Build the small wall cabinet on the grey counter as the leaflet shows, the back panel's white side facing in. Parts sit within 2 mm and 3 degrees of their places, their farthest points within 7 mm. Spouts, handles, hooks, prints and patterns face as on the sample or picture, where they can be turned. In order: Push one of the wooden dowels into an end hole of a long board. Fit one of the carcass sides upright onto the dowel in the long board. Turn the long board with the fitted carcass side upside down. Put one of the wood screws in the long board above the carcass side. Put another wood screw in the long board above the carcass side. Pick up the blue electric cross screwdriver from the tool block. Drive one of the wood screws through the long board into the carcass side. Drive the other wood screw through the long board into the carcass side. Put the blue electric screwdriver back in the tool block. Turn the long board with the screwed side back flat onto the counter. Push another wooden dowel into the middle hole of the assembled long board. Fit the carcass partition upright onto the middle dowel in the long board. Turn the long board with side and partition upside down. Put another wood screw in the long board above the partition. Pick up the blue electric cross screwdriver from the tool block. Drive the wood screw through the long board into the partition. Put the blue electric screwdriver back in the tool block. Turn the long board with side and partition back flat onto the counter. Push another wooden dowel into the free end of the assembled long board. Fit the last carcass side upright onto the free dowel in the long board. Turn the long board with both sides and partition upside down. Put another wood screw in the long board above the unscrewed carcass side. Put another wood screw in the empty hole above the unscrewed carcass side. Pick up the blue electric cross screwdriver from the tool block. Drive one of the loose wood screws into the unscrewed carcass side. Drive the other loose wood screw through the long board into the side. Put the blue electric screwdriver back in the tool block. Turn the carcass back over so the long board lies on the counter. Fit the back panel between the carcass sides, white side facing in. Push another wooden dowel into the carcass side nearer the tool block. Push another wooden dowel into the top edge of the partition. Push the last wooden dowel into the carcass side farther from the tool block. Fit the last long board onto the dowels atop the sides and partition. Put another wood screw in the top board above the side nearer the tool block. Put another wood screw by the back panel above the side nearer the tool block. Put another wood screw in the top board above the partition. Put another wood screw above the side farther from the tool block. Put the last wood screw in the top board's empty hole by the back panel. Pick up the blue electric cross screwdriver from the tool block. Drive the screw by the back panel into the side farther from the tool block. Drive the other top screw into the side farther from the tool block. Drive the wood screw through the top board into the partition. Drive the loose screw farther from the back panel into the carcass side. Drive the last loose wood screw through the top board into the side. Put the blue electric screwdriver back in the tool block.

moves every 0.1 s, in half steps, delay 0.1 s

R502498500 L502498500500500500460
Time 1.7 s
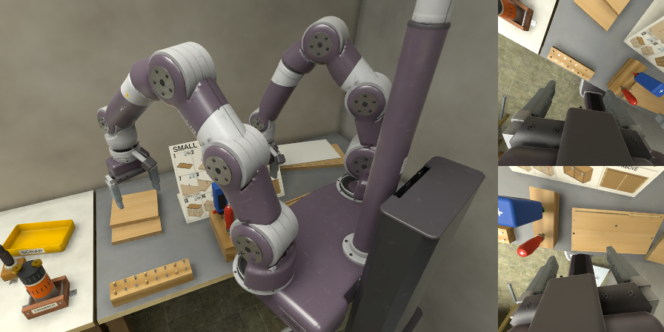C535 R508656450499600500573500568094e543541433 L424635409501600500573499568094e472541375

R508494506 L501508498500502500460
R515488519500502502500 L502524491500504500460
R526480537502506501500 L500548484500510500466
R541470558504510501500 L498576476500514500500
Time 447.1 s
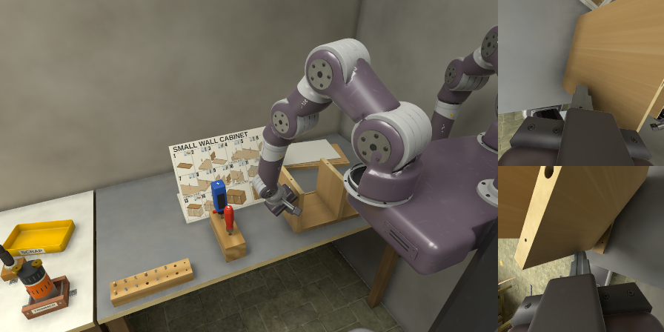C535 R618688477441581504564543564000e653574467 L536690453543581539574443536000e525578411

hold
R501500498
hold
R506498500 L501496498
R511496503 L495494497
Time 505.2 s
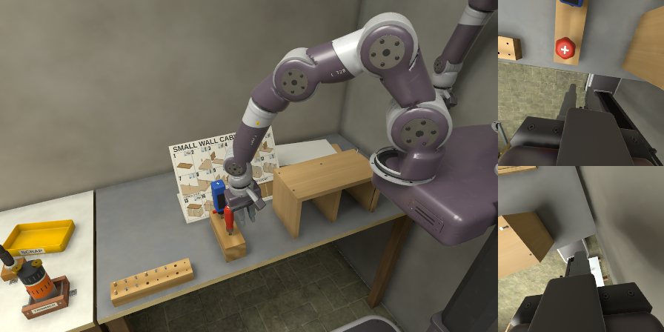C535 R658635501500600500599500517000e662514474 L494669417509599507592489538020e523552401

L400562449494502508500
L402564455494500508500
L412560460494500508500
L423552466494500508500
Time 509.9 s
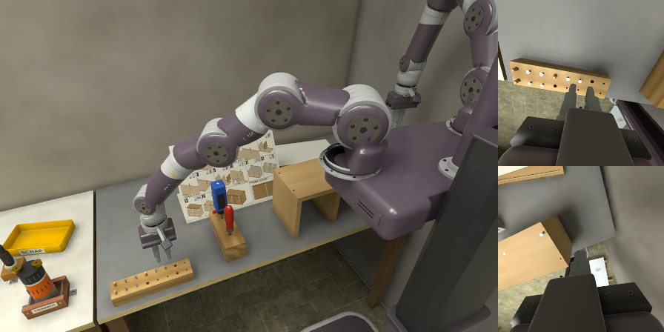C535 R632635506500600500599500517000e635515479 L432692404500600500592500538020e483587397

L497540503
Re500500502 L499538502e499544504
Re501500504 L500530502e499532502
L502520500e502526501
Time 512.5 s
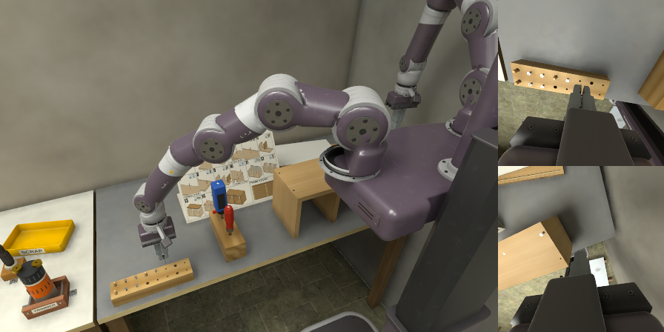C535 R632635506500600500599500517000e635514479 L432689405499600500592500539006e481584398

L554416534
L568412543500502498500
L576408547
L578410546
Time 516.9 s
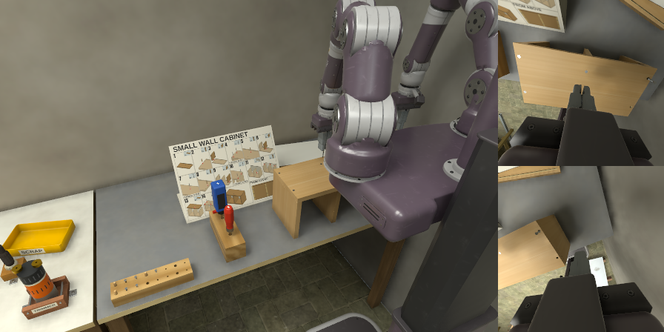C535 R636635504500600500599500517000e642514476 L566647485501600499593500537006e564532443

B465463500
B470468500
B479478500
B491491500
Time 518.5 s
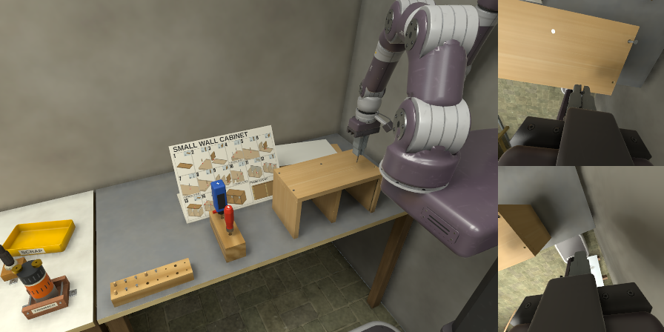C535 R661635495500600500599500517000e664514468 L594647477500600499593501537006e589533436

L579510542501498498500
L572512540
L553508530
L531504517
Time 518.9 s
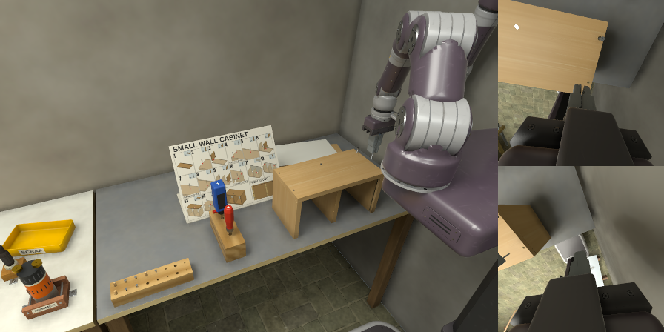C535 R662635494500600500599500517000e664514468 L610650486500600499593501538006e598541440

L514500505
hold
hold
hold
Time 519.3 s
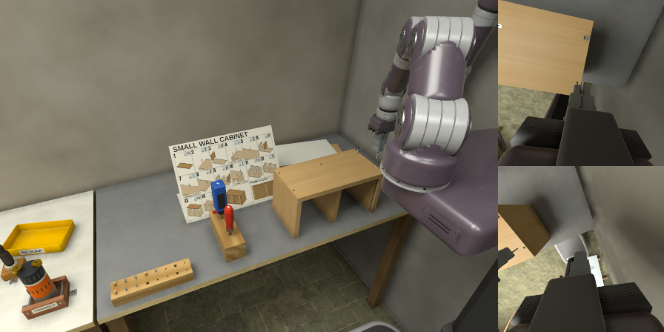C535 R661635495500600500599500517000e664514468 L615650488500600500593500538006e601543441

hold
L498500492
L496500484
L495498481
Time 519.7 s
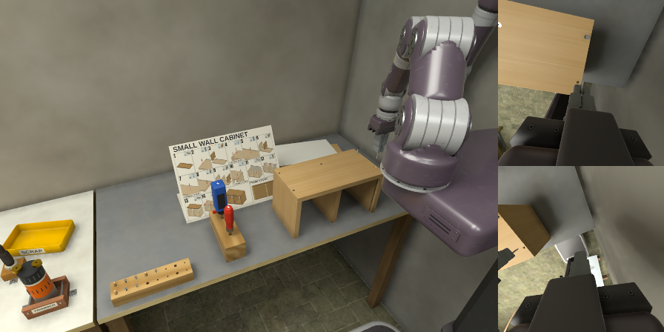C535 R661635495500600500599500517000e664514468 L614651487500600500593500538006e600543441

L498498484
L499500488
hold
hold
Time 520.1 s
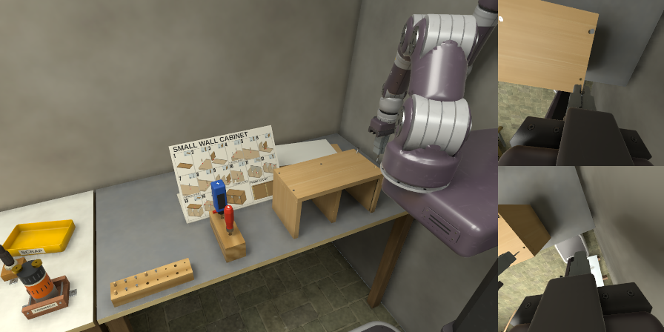C535 R661635494500600500599500517000e664514468 L614651485500600500593500538006e600542440

hold
hold
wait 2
L499510496
L499524496
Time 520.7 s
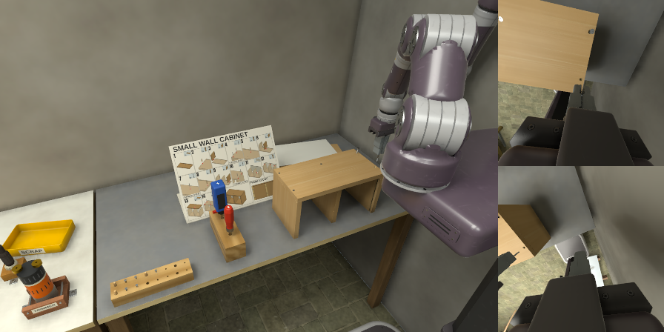C535 R661635494500600500599500517000e664514468 L614651485500600500593500538006e600542440

L499526496
L498522499
L498514499
L498508499
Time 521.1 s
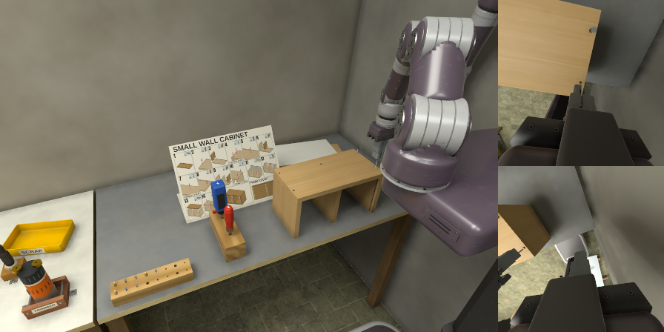C535 R661635495500600500599500517000e664514468 L614656485500600499593500538006e601546441

L498506499
L498508499
L498508499
L500504498
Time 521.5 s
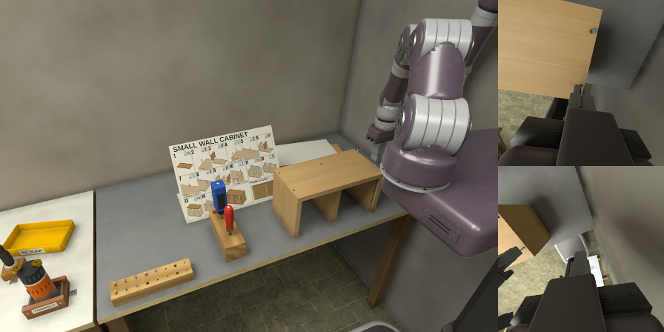C535 R661635494500600500599500517000e664514468 L614658485500600499593500538006e601548442

hold
L499500496
hold
hold
L500504498
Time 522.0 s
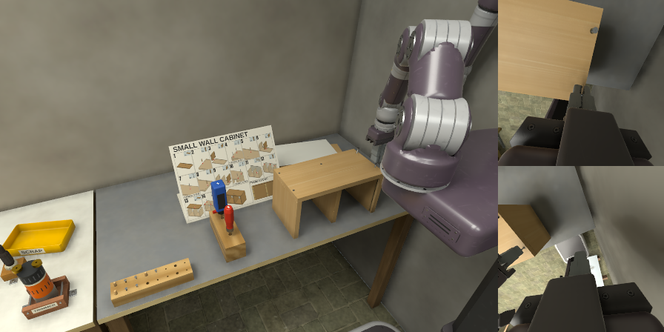C535 R661635495500600500599500517000e664514468 L614659485500600500593500538006e601548442

L500510498
L500512498
L499510496
L499506496
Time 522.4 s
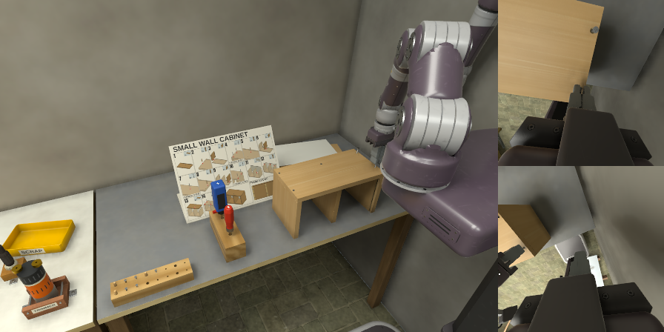C535 R661635495500600500599500517000e664514468 L614661485500600499593500538006e601550443

hold
hold
hold
L497500497500500500514
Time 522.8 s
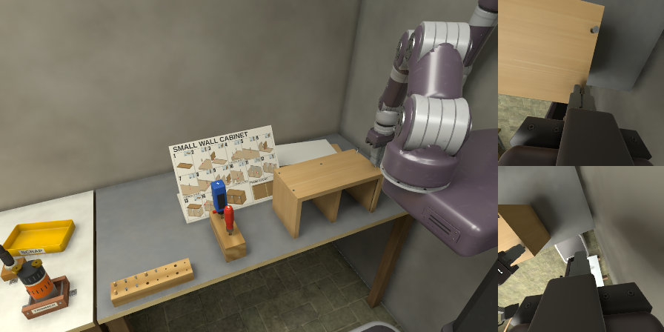C535 R661635494500600500599500517000e664514468 L614662485500600500593500538006e601551443

hold
hold
hold
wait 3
L497488497500500500540
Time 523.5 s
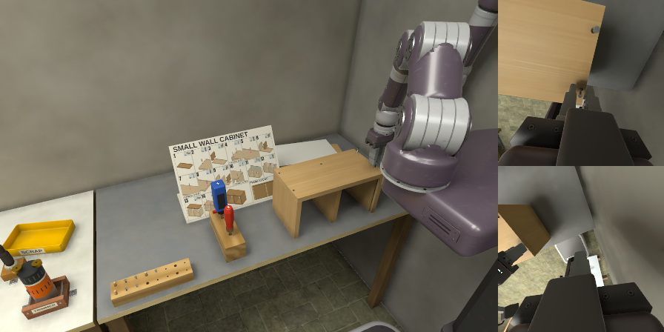C535 R661635494500600500599500517000e664514468 L614662485500600500593500538020e601551443

L492476494500500500540
L479456489500500500537
L460442481
L432438474
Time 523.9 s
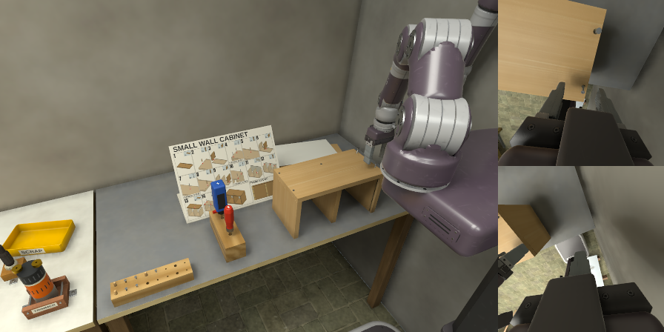C535 R661635495500600500599500517000e664514468 L612657484500600500593500538066e599546441

L409444465
L389458462
L379476462
L375486461
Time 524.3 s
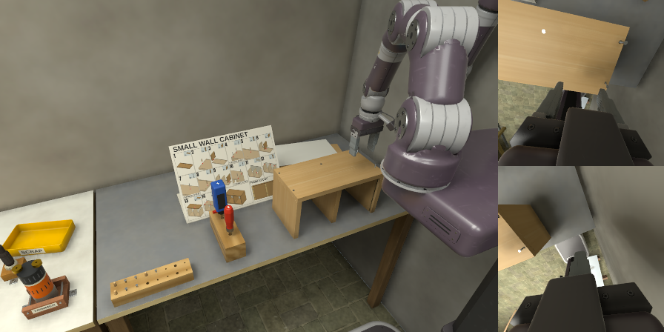C535 R661635494500600500599501517000e664514468 L593646478501600500593499538066e588533436

L369490463
L368494461
L373494462
L370492460
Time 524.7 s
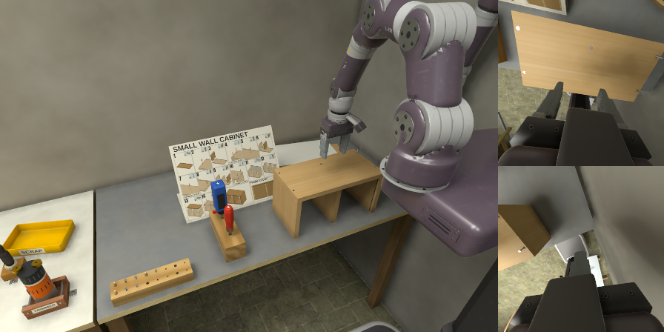C535 R661635495500600500599500517000e664514468 L566644471501600500593499538066e572529432

L371492462
L371492462
L370494460
L368492461
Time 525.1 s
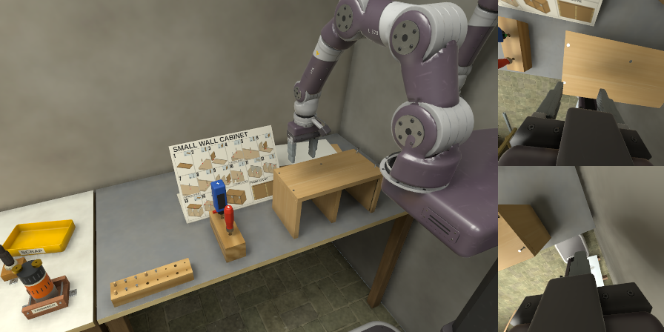C535 R661635494500600500599500517000e664514468 L535642463502600500593498538066e552529425

L371494462
L369496465
L370504469
L368512476
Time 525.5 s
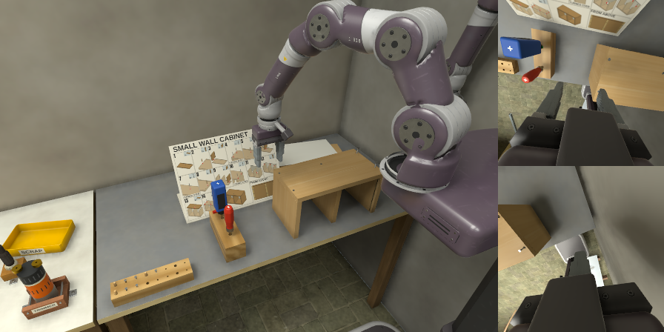C535 R661635494500600500599500517000e664514468 L511641457502600500593498538066e541532422

L371520481
L383524484499498504500
L398524487
L423518490
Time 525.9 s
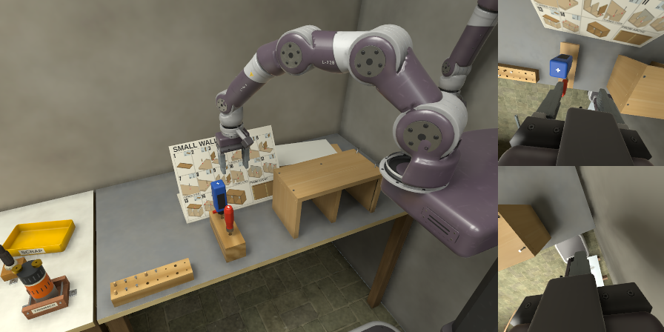C535 R661635494500600500599500517000e664514468 L483646454501600500592499538066e526545419

Re499504502 L453510493e473536499
L476502496
hold
L502498500
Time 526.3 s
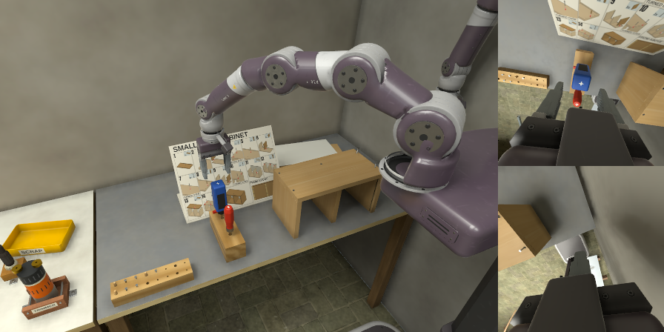C535 R661635494500600500599500517000e664514468 L471649452501600500592499539066e520554419

hold
hold
hold
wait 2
L504496499
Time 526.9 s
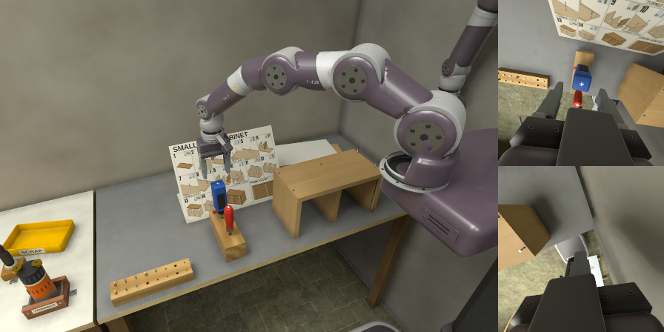C535 R661635494500600500599500517000e664514468 L471649453500600500592500539066e520554419

L506496500
hold
hold
L501498498
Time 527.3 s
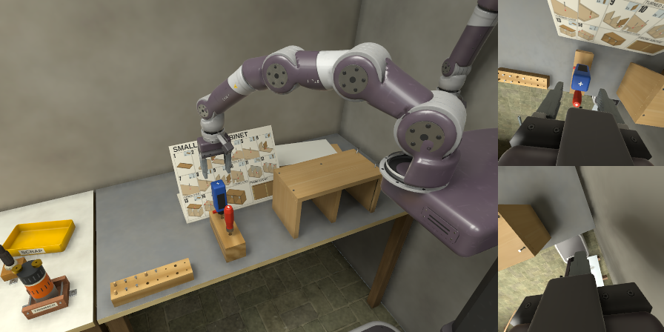C535 R661635494500600500599500517000e664514468 L472648453500600500592500539066e520554419

L501500498
L503508497
L503520497
L505536495
L505548495
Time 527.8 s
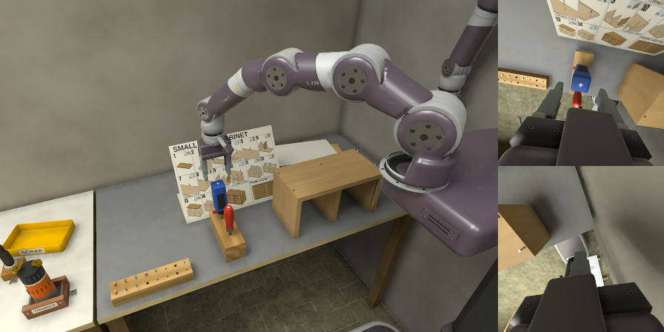C535 R661635494500600500599500517000e664514468 L472651453500600500592500539066e520556419

L503556497
L502558500
L504560499
L503560497
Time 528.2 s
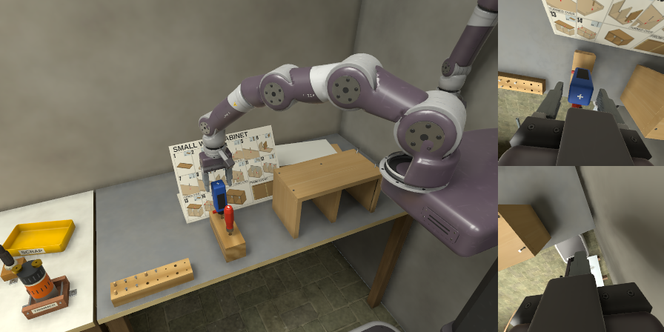C535 R661635494500600500599500517000e664514468 L472663452500600500592500539066e519565420

L501554498
L501548498
L502532500
L502518500
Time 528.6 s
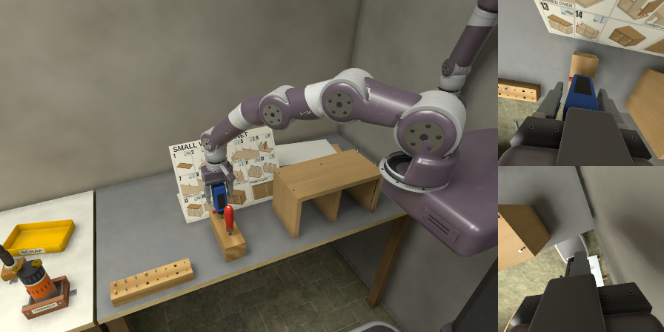C535 R661635494500600500599500517000e664514468 L472676452500600500592500539066e519578420

L502506500
hold
hold
L504496499500500500460
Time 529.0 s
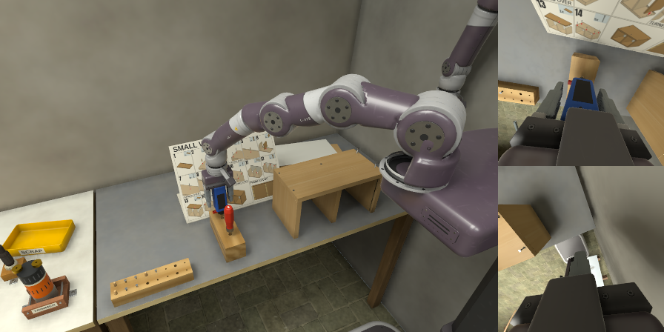C535 R661635494500600500599500517000e664514468 L472678452500600500592500539066e519581420

L503498497500500500460
L501498498500500500460
L501498498500500500490
L501498498500500500490
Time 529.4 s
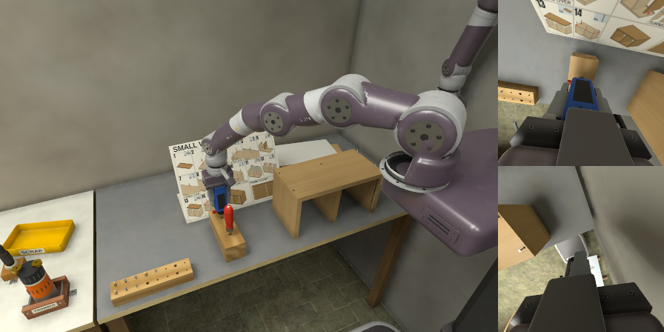C535 R661635494500600500599500517000e664514468 L472678452500600500592500539046e519581420

L501498498500500500490
hold
hold
hold
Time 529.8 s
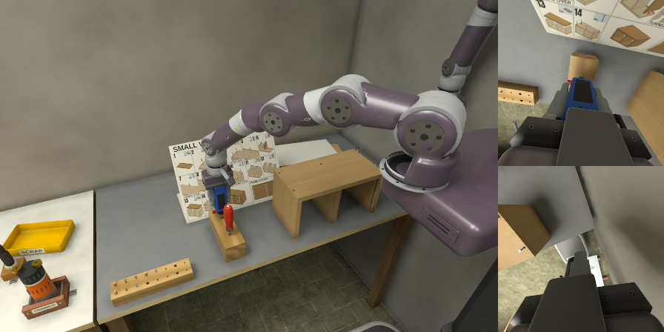C535 R661635494500600500599500517000e664514468 L472678452501600500592500539046e519581419

hold
L501490498
L501480498
L502466500
L501454498
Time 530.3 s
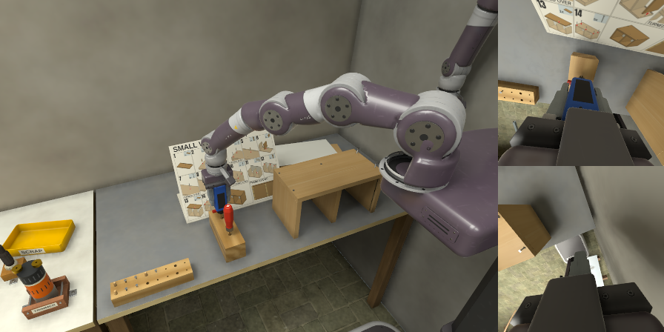C535 R661635494500600500599500517000e664514468 L472677452501600500592499539046e519579419

L503442497
L503438497
L504434499
L508430500
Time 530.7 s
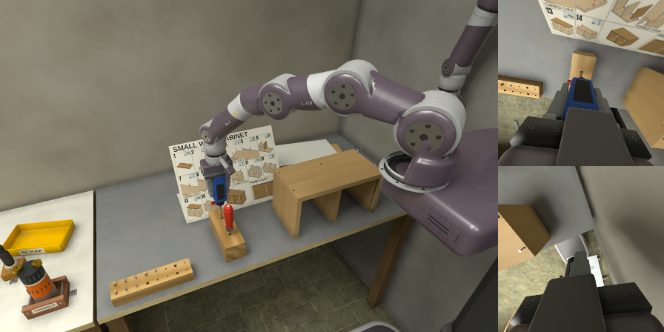C535 R661635494500600500599500517000e664514468 L472666452500600500592500539046e519568420

L521428503
L534424506
L552424510500500500500
L567428514
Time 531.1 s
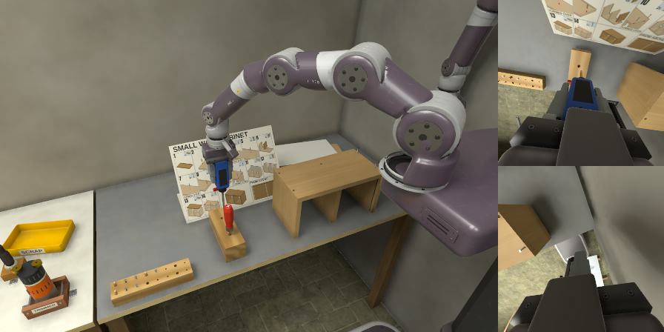C535 R661635494500600500599500517000e664514468 L476651453500600500592500539046e522552420

L574430516
L578430515
L576430516
L576430516
